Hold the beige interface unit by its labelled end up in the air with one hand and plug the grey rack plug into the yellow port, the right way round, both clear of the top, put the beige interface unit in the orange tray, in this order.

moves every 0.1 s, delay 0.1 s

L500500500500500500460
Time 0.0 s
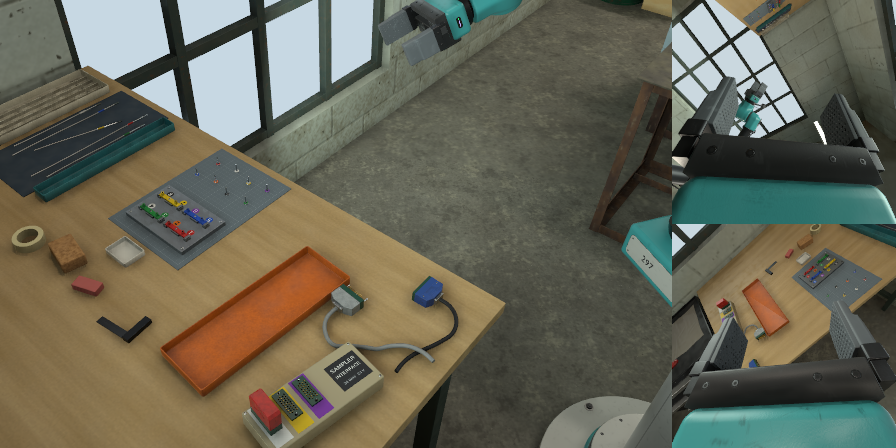C543 R522628492414537465469516594094 L612638365415531543448435444094

L493504504499501500460
L482510509498502499460
L471516514496504498500
L464519518494506498500
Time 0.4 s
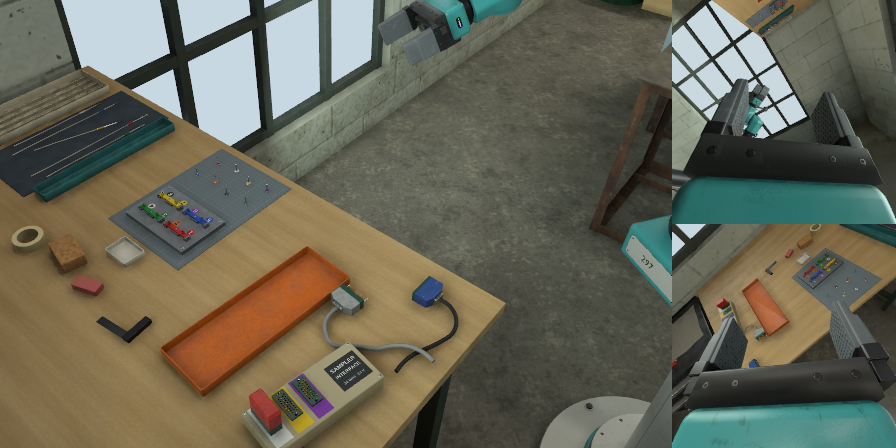C543 R522628492414537465469516594094 L604642369417533545446434448063

L459522520492507498500
L459523521491508497500
L458524521490510496500
L458523521489511496500
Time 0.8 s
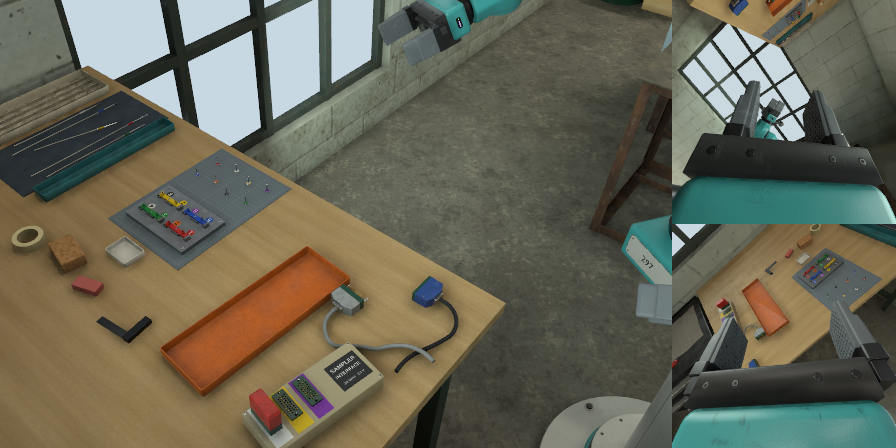C543 R522628492414537465469516594094 L586652378425543550437431465050

L458523521488511496500
L459523521488511496500
L459524520487512496500
L459524520486513496500
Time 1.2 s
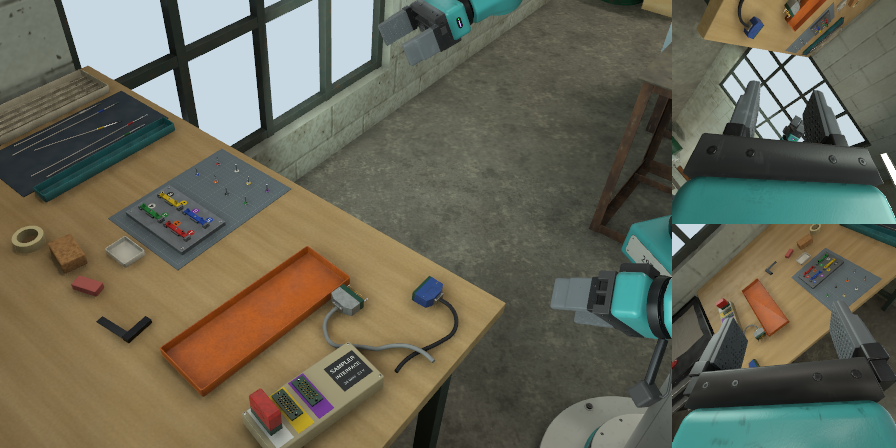C543 R522628492414537465469516594094 L568662387438557553428431490050

L459524520486512496500
L459523519486512495500
L459524519486513495500
L459523519486512496500
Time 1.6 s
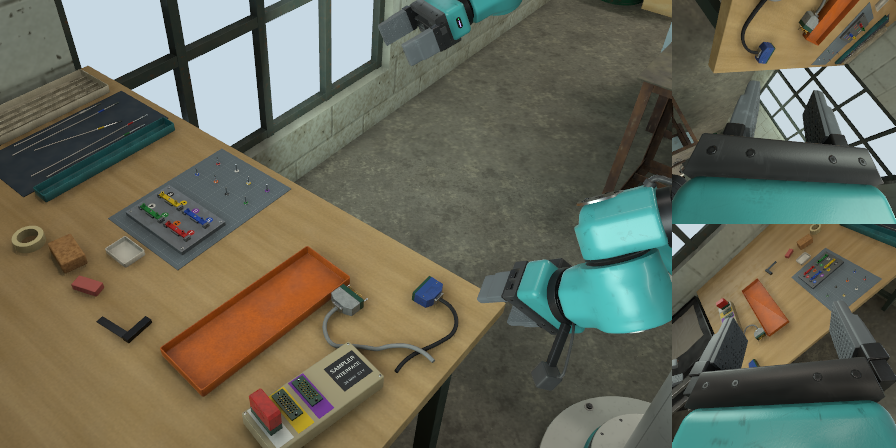C543 R522628492414537465469516594094 L549673396453572550424437519050

L459523519486512496500
L459523519487512496500
L459523518488511496500
L459523518488510496500
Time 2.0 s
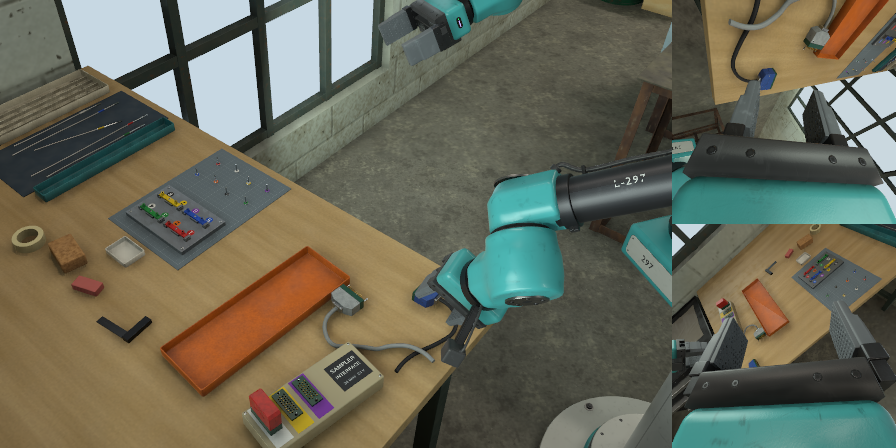C543 R522628492414537465469516594094 L531683405467584542427448544050

L459523518489510497500
L458523518490509497500
L460521518491507497500
L462520517493506498500
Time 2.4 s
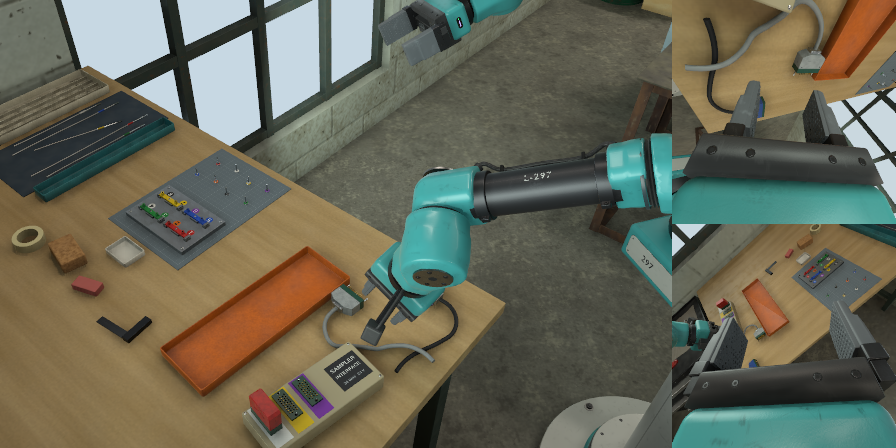C543 R522628493414537465469516594094 L513693413477592533432461561050

L466517514495505499500
L470516513496503499500
L474514512498502500500
L477512510499501500500
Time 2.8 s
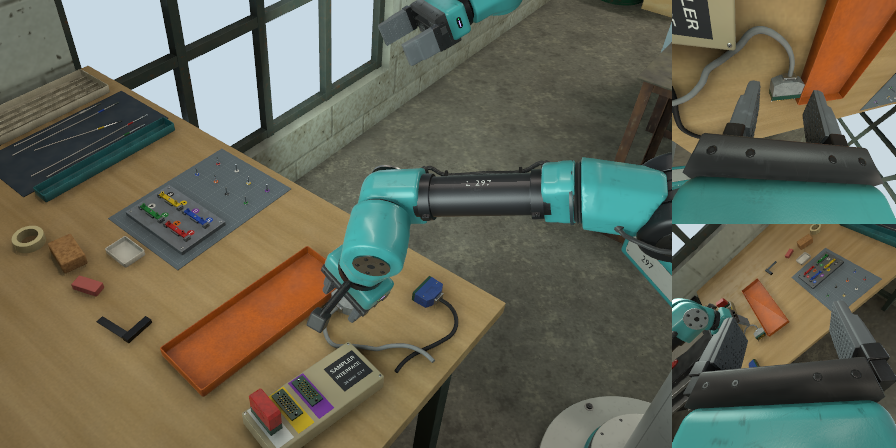C543 R522628493414537465469516594094 L500700420480594529435466568050

L485507506
L494503503
hold
L500501500
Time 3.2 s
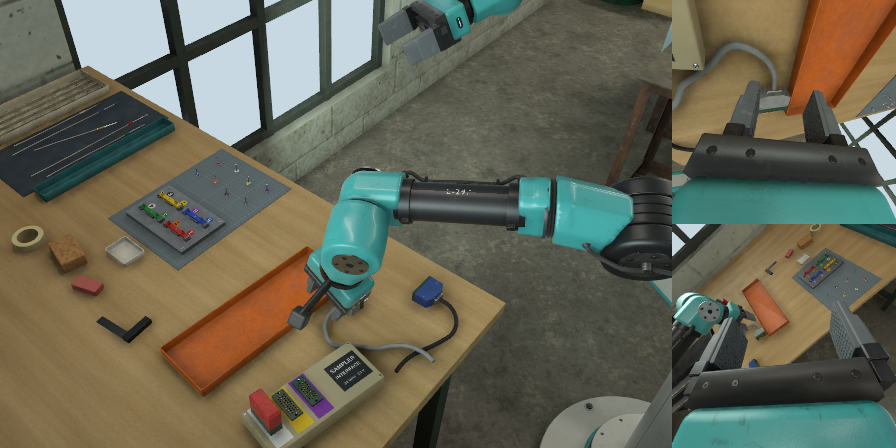C543 R522628492414537465469516594094 L496701421480594528435466568050

L500501500500500500479
L500504501499500499500
L499509503498499498500
L499513504497499497500
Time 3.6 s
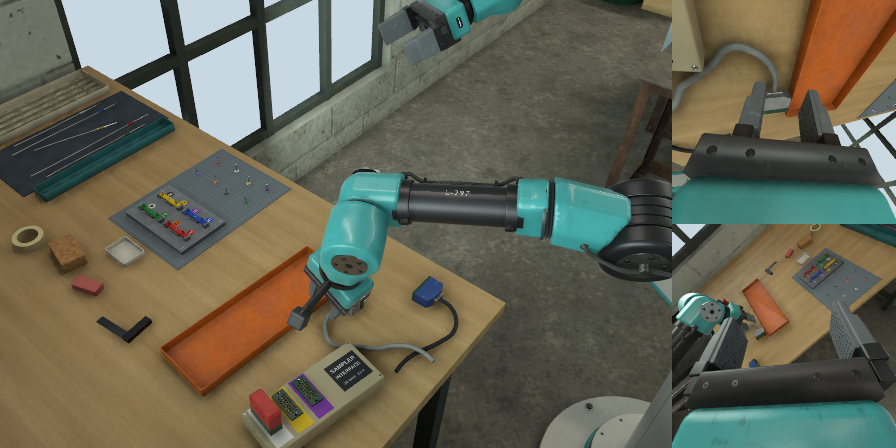C543 R522628492414537465469516594094 L496703422482595527434468568030

L500515503497500497500
L500516501498500498500
L500516500
L501514501
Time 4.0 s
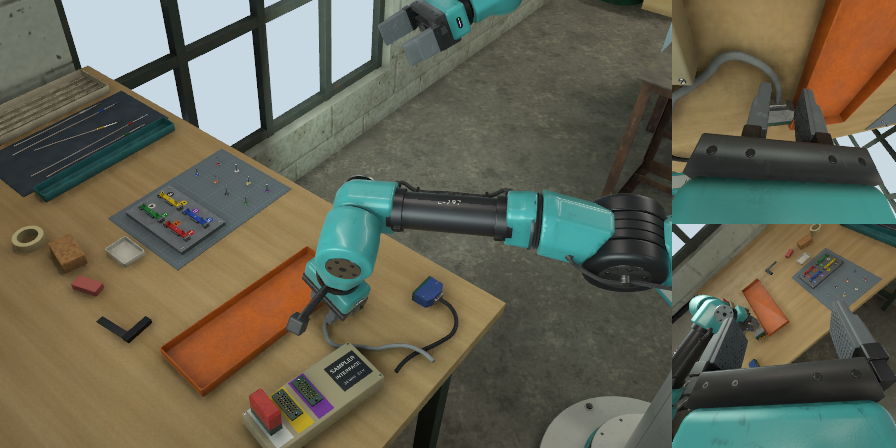C543 R522628492414537465469516594094 L496710423485596524433472569029

L502510502
L503507503
L503506503500500500491
hold
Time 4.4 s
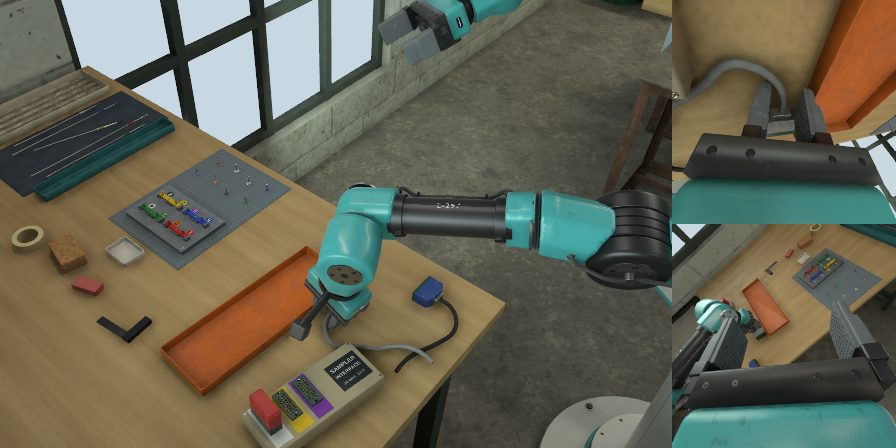C543 R522627492414537465469516594094 L496713423484596523433472569027

hold
L500502501
hold
L503502498498500498495
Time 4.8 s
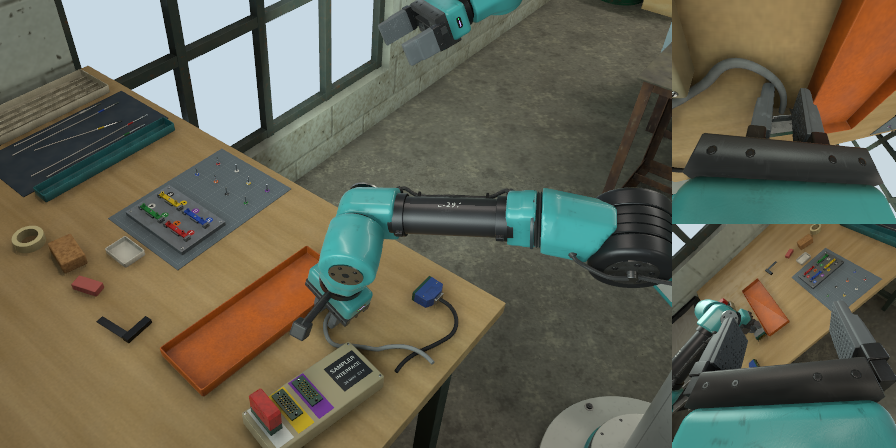C543 R522628492414537465469516594094 L497713423484596523433472569023

L508502492496501494500
L512502487492501492500
L514503485489500490500
R500500500 L514502485489500490500
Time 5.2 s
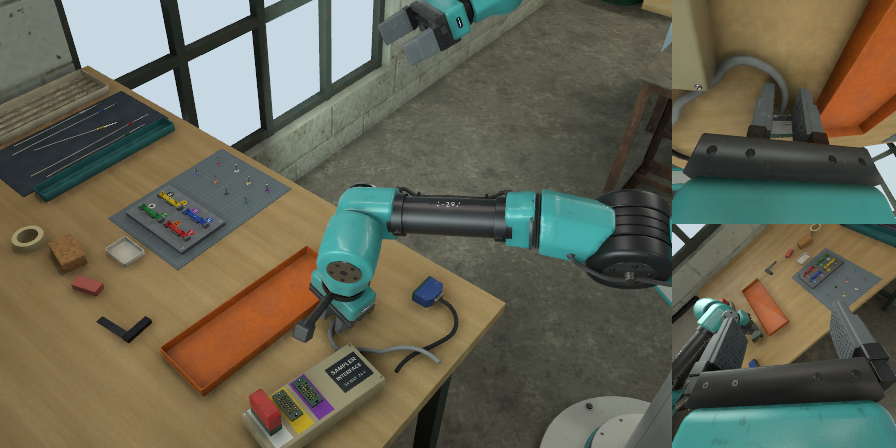C543 R522627492414537465469516594094 L501713419495599513431487571022

L513502486491499491500
L509502490494499494500
hold
hold
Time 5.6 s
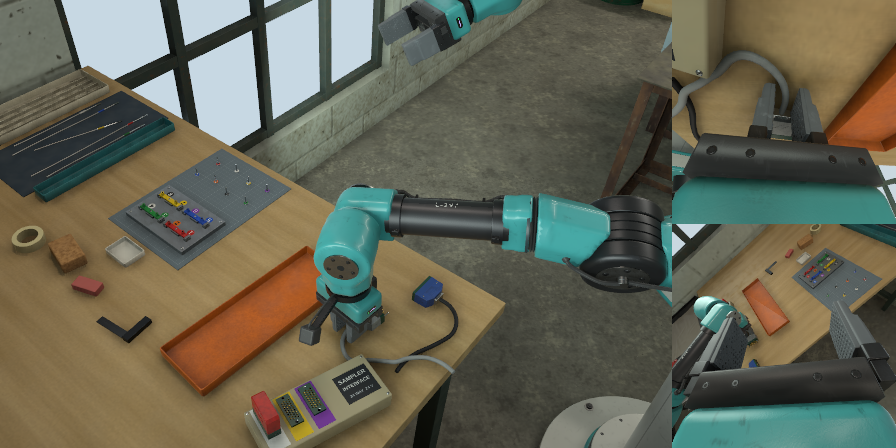C543 R522628492414537465469516594094 L505713415503600505430499571021

L501501499499500500490
hold
hold
hold
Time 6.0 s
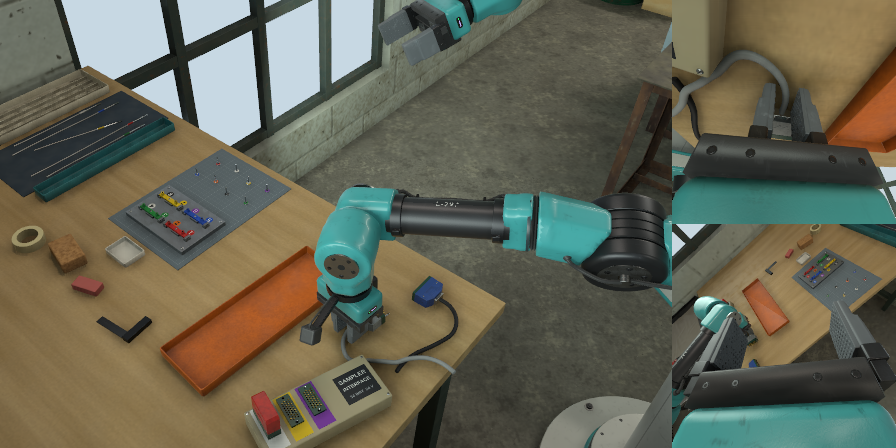C543 R522628492414537465469516594094 L505713415503600504430499571021

L500493500
L500483500500501501500
L502470500501503501500
R500501498 L506461499503506501500
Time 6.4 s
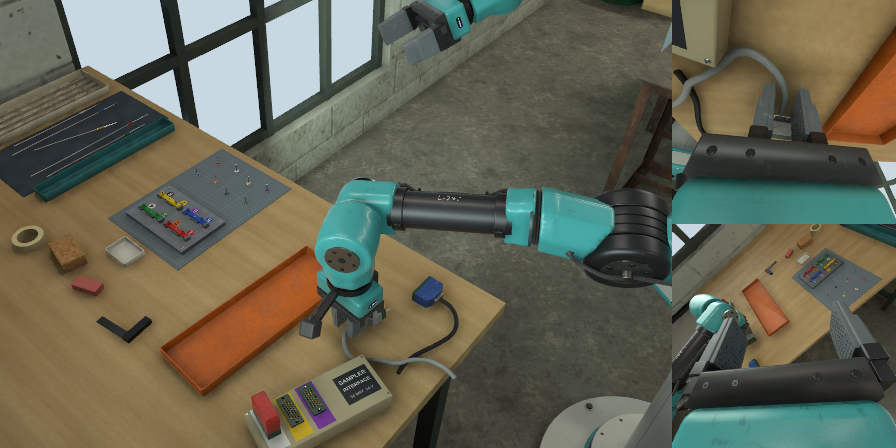C543 R522628492414537465469516594094 L505706415502600504431498573021

R497508488500498499500 L511457500509514501500
R495516476501497498500 L514457501515522500500
R492523465502496497500 L515463499518525500500
R491527458502495497500 L515467497519525502500
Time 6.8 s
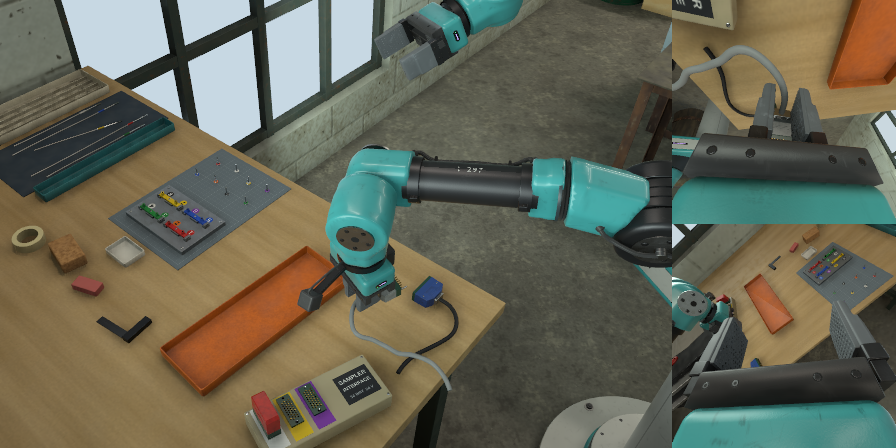C543 R520634483416540462466516593094 L511689415504597522455482587021

R490530455502495497500 L515472493520524503500
R490529456503496498500 L514476491520524505500
R489529455503496498500 L513478489521523507500
R489528456503496499500 L513480489521522508500
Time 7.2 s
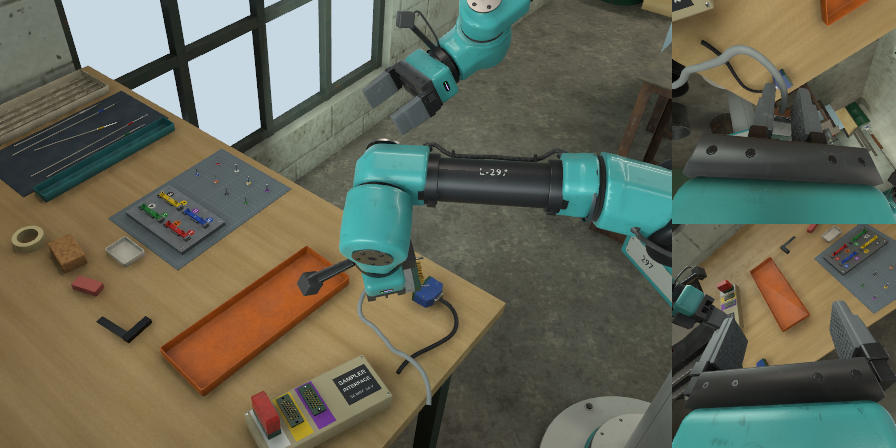C543 R516647463421545458460513591094 L517677411509588547490454588021

R489529456503497499500 L512481488521521510500
R490529456503497500500 L512482487521520512500
R490528456503497501500 L512484486521518514500
R489528456503497502500 L511483486522517515500
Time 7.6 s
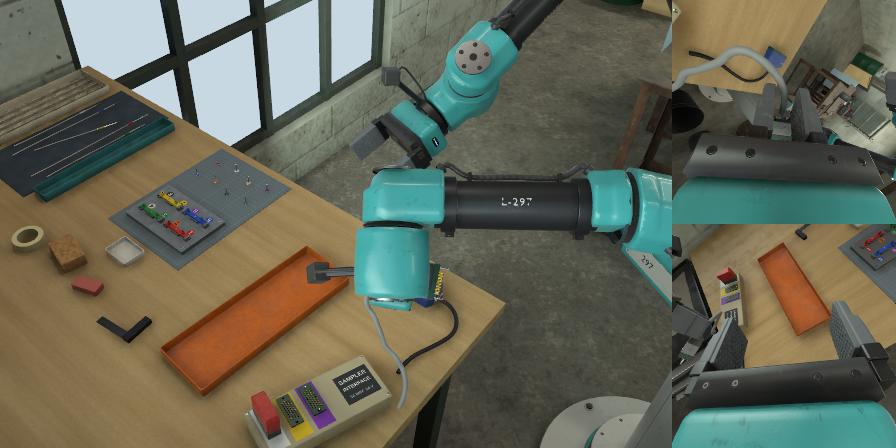C543 R512658446423547457456510589094 L522670407512574566521433571021

R489528457503497502500 L510483486522515516500
R490529455502496503500 L511484486522514518500
R490528455502495503500 L511483485521513519500
R490527456501495503500 L510483485521511520500
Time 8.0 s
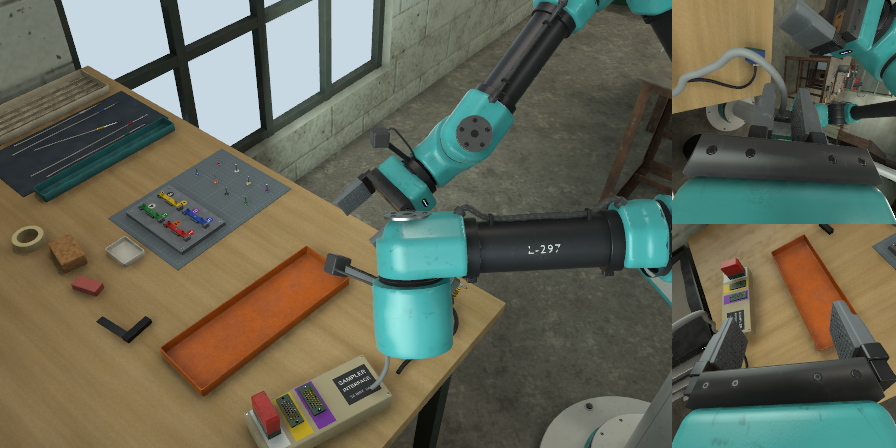C543 R506672424424546454450504586094 L527662400512550586557426535021

R489527456500495504500 L510483485521509521500
R490527455500494504500 L511483484520507522500
R490526454499494504500 L512482483520505522500
R490525454499494504500 L512481482520503523500
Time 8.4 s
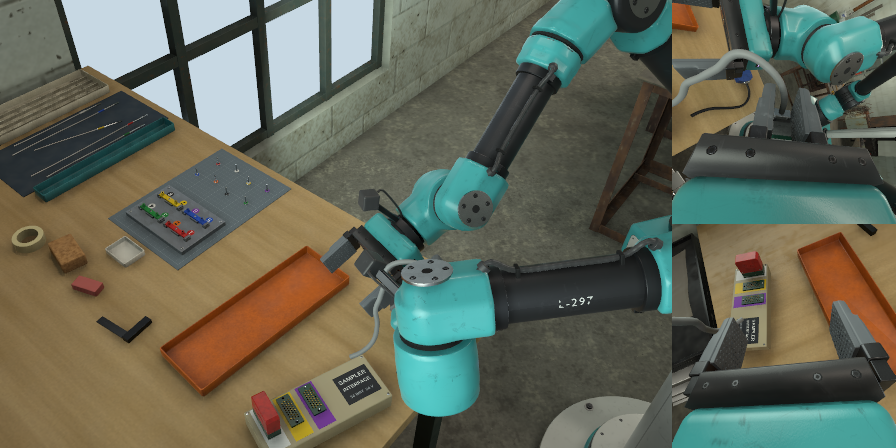C543 R501684404426542448443501582094 L532654393509526596582443507021

R490524457499495504500 L513479480520501524500
R491521462498496503500 L513478479519500524500
R493516470498497502500 L514479478517498522500
R494512478 L514480479515496519500
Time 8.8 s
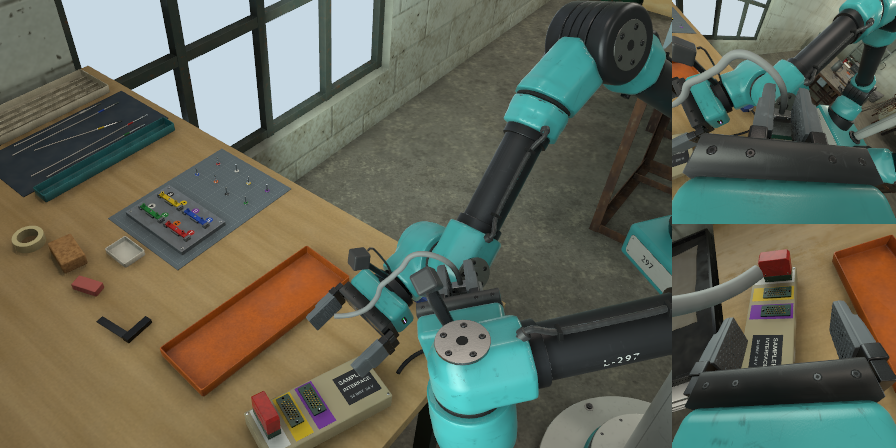C543 R497693387428538442437500578094 L538645384504500600597475496021

R497506488 L512482482511496514500
L508487487507497509500
L504493493503499505500
hold
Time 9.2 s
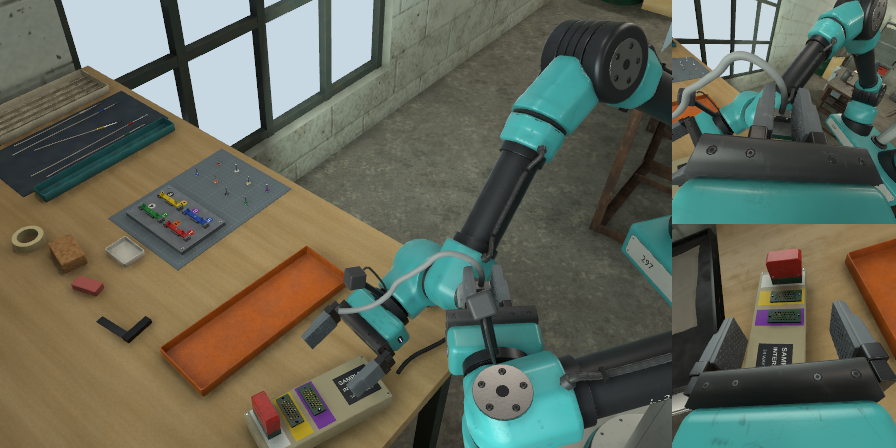C543 R497695384428537442437500578094 L542639378500489599600491499021

hold
R500500500
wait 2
R502504495500504501500
R504509491500508501500
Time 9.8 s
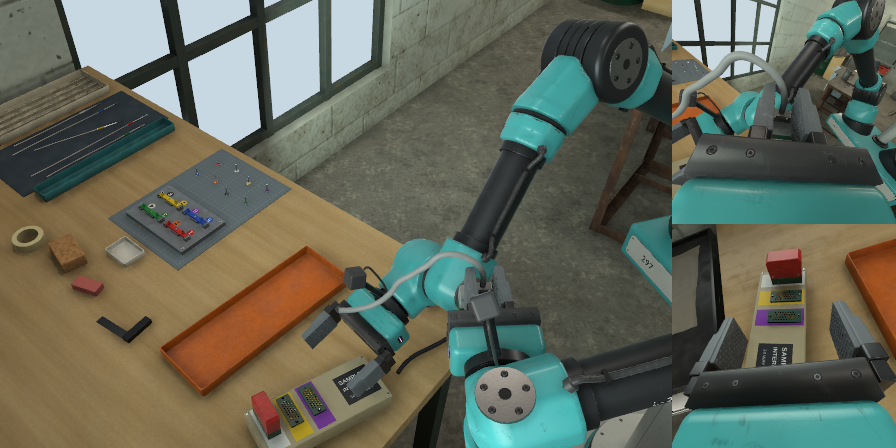C543 R497695384427537442438500578094 L542639378501489599600491498021

R506513489501510500500
R505515492501509500500
R503516494500505500500
R501517498
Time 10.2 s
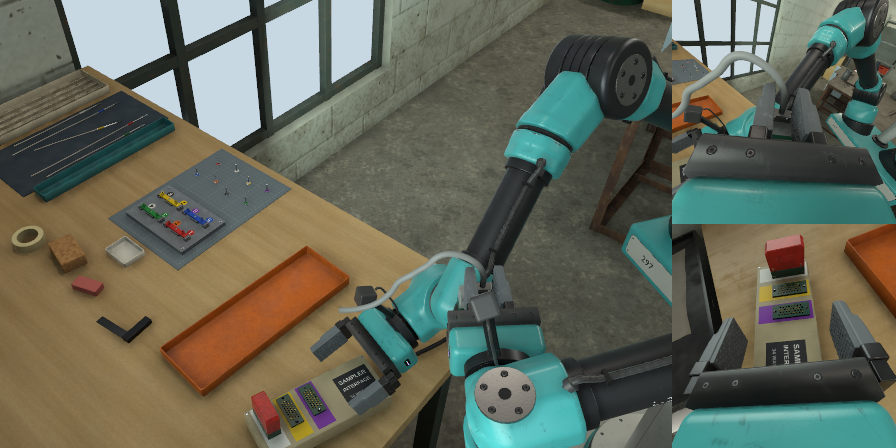C543 R499701380420537452449499586094 L542639378501489599600491498021

R500514500
R500511500
R500506500
hold
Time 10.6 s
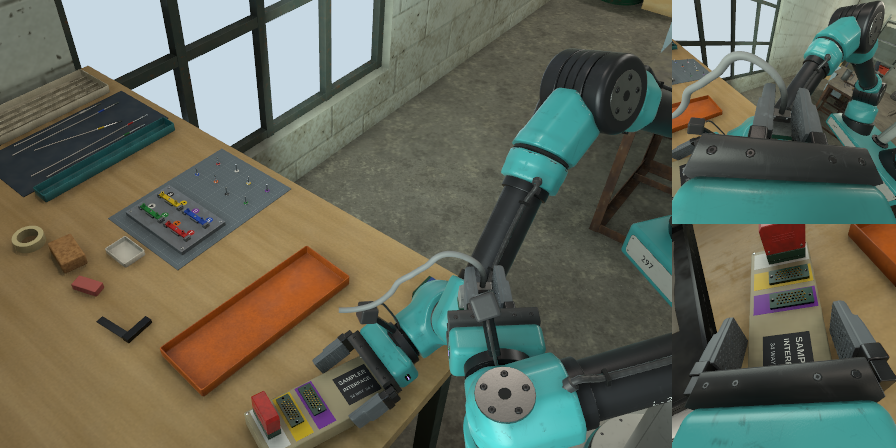C543 R499706380420537453449500586094 L542639378501489599600491498021

R500501500500500501460
R500501500500500501460
R500502500500500500460
R500502500500500500460
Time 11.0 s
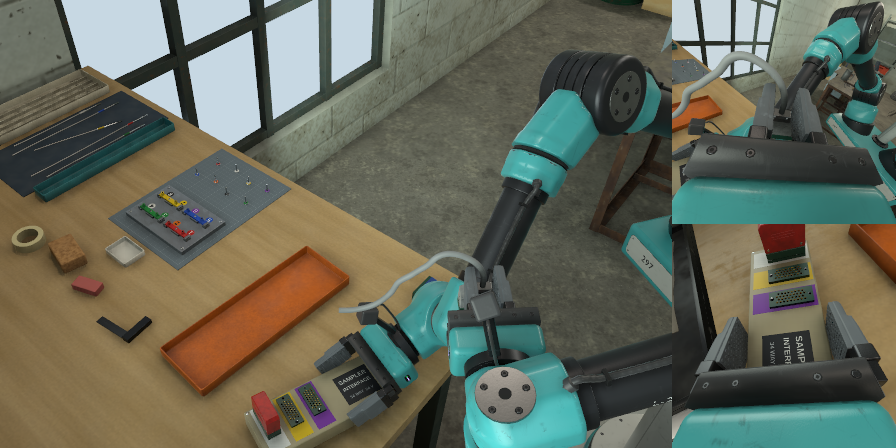C543 R499706380420537453449500586084 L542639378501489599600491498021

R500502500500500500490
R500502500500500500490
R500502500500500500490
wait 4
R500493500500500501500
R500483500500500502500
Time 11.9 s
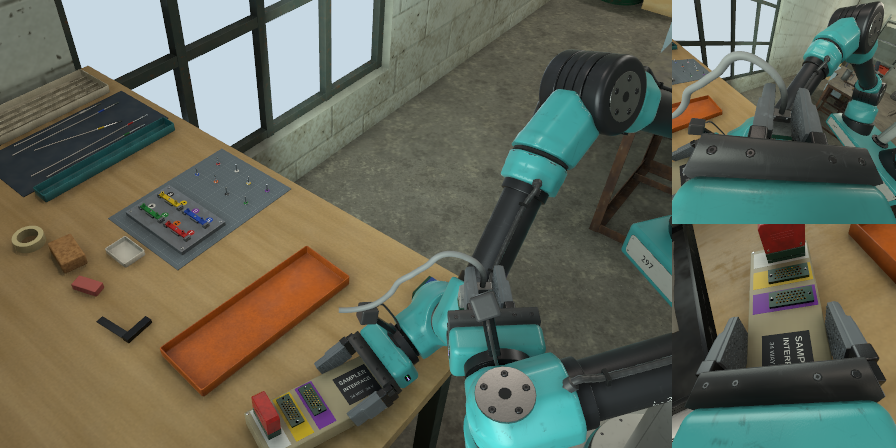C543 R499706380420537453449500586084 L542639378501489599600491498021

R499468499501497501500
R501461500502494500500
R504458504504490498500
R507462507507486496500
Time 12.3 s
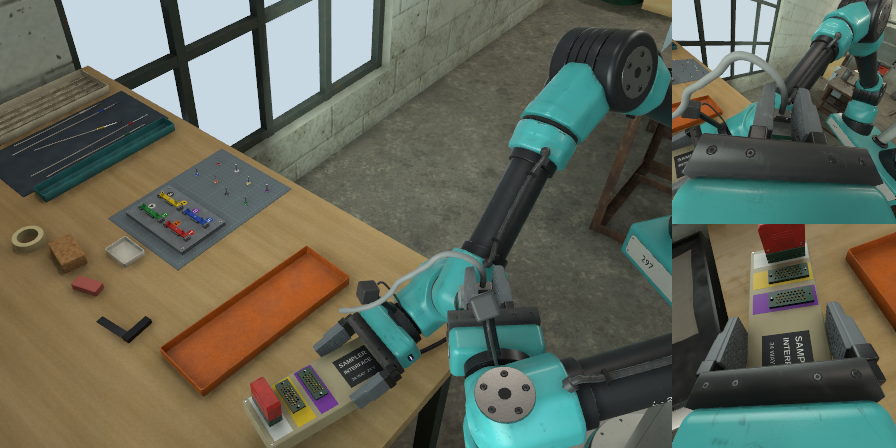C543 R500691380425540447441497581084 L542639378501489599600491498021

R510469511507484495500
R512476515506484494500
R514482516506484494500
R515486517505484495500 L499500501
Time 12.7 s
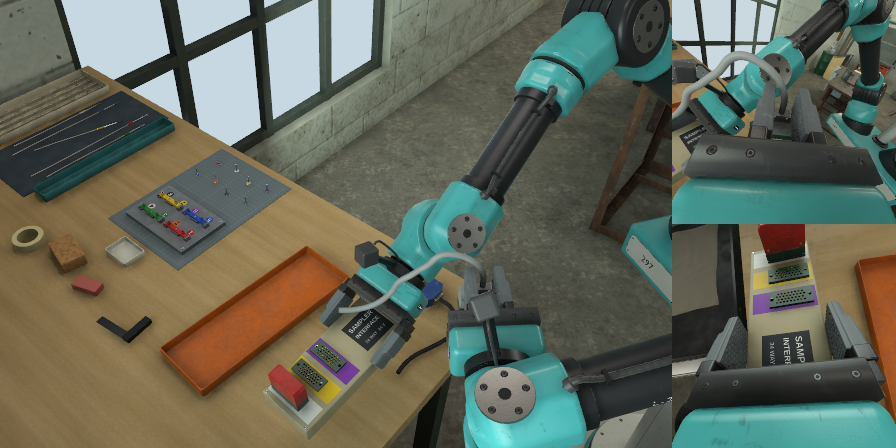C543 R506681387444553436423495563084 L542639378501489599600491498021

R516488517503483495500 L494500504
R517490519502482495500 L488500508
R517491520501482495500 L483500511
R517491520499482496500 L480501514
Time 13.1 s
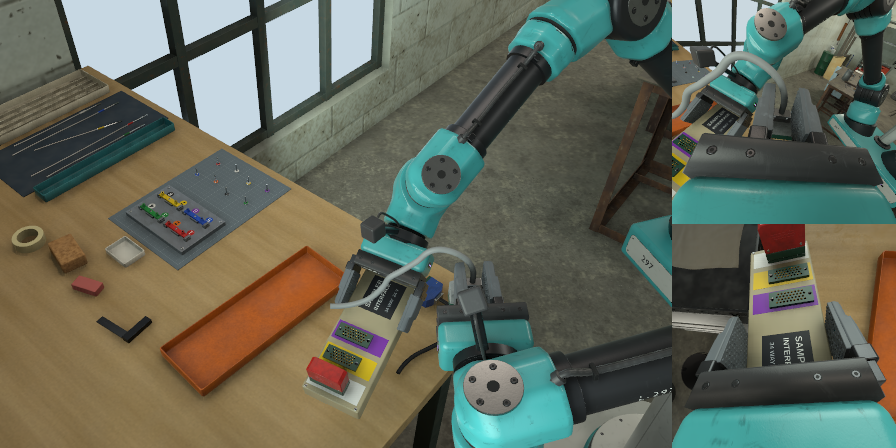C543 R513677395468560427409500540084 L537639381501489599600491498021

R518492522497482497500 L478502516
R518491523495483497500 L477504517
R519490524494484497500 L477509517
R520490525494485498500 L480514516
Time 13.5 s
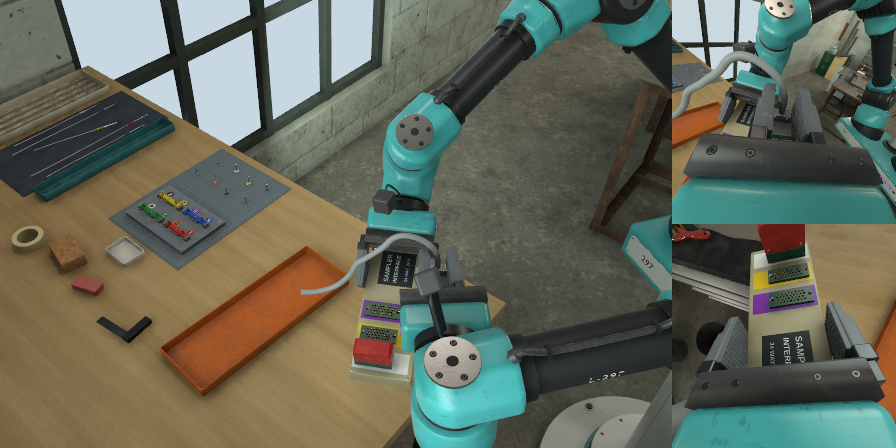C543 R522673404491557418401506515084 L527641388501489599600491498021

R518491523494488498500 L487517512
R514493518495493498500 L494518508
R507496510497497499500 L498518505
R502498503499499500500 L501516504
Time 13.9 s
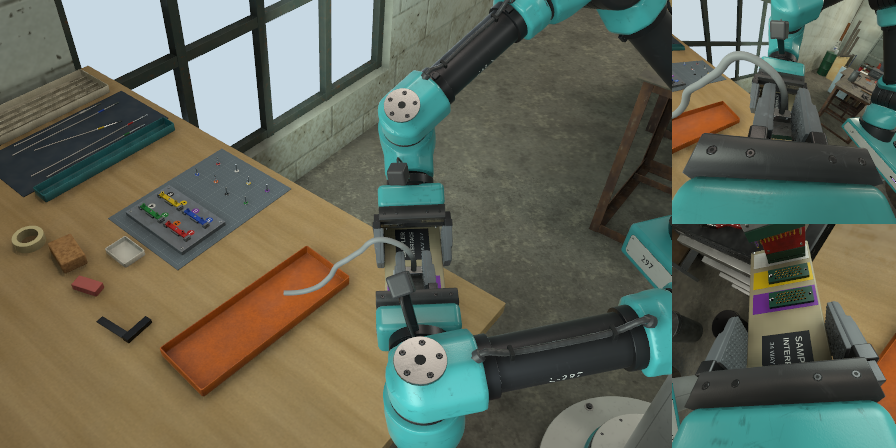C543 R528670412502552414400508502084 L523649392501489599600491498021

L501515502
L501511502
L501507501
hold
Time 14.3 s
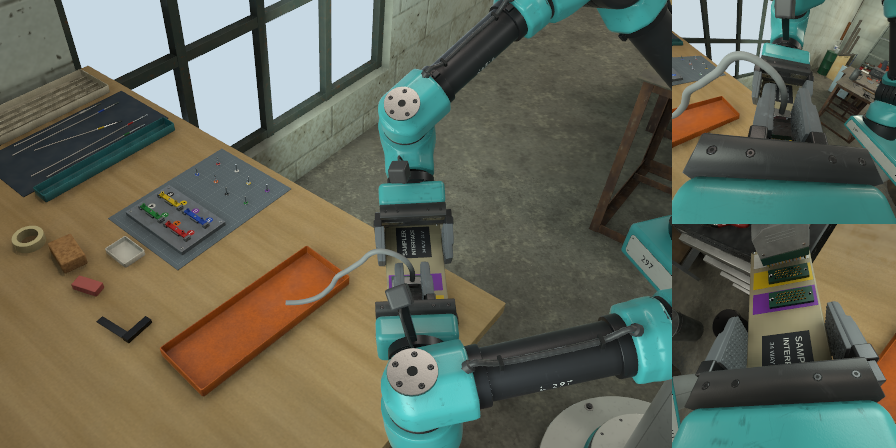C543 R528670412503552415400508502084 L524654393501489599600491498021

hold
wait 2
L500500500501500500500
L499501500503500499500
L499502501504500497500
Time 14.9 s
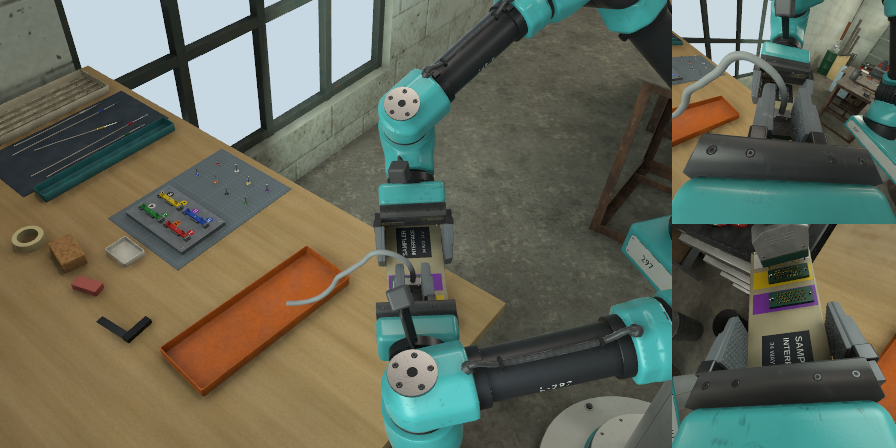C543 R528670412503552415400508502084 L524654393501488599600491498021

L499502501504500497500
L499501501503500498500
L499503500
L500503500
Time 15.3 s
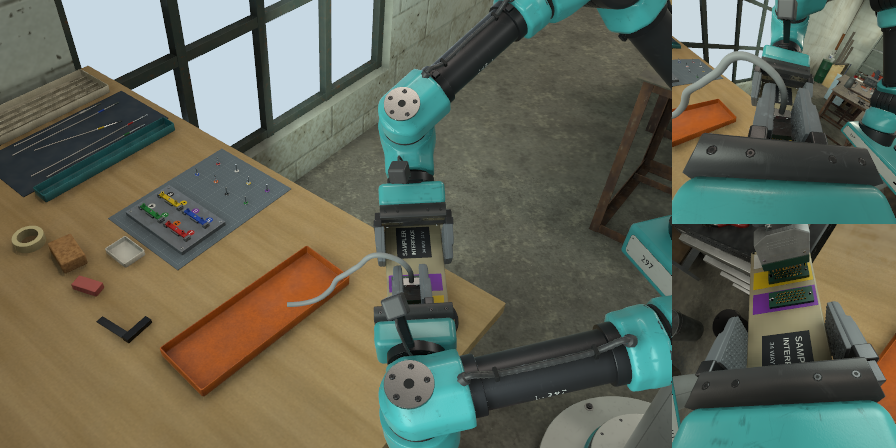C543 R528671412503552415400508502084 L523655394500483599599488498021

L500503501
L501503501
L501503501
L500503500
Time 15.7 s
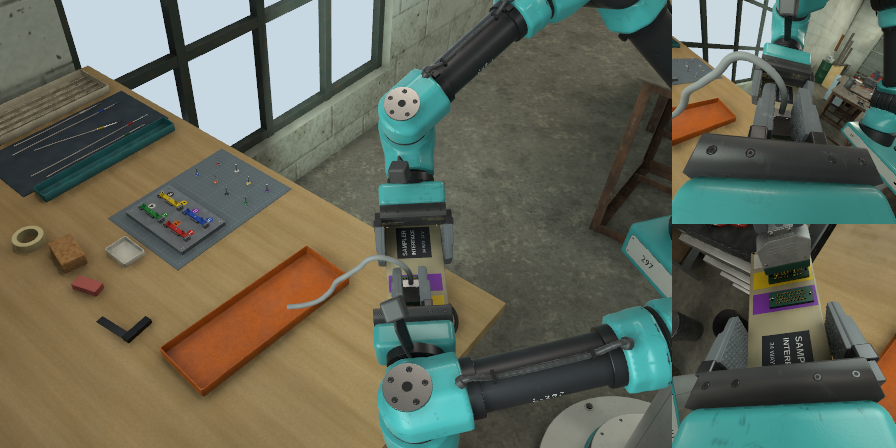C543 R528671412503552415400508502084 L523657394500483599599487497021

L500503501
L500503501
R500499500498500500500 L500503500
L500504500
